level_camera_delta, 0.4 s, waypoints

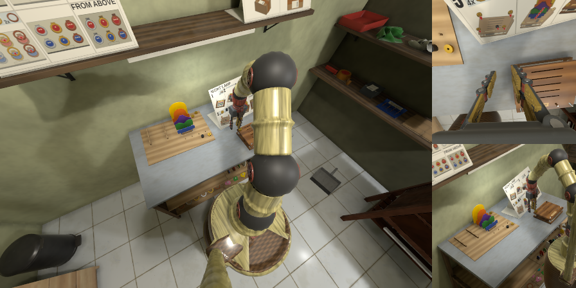R 129 767 630, 0 100 1, 92 0 40, 38. Base. Camera 870, 0 85 53, 100 0 0

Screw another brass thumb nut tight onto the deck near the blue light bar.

R459499498500411500500 B500500500
